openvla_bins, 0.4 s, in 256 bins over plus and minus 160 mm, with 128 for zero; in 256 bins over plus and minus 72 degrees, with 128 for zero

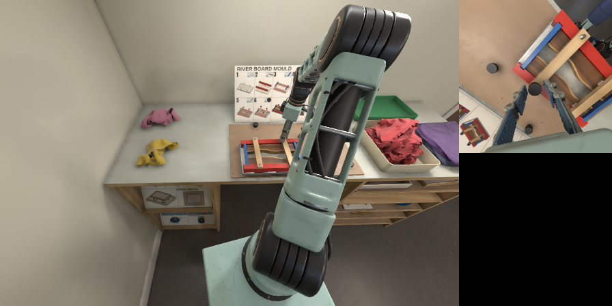R 264 -86 816, 0 64 77, -51 67 -55, 44. Base. Camera 670, 0 -64 -77

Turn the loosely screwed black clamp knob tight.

128 128 128 128 115 112 36 128 128 128
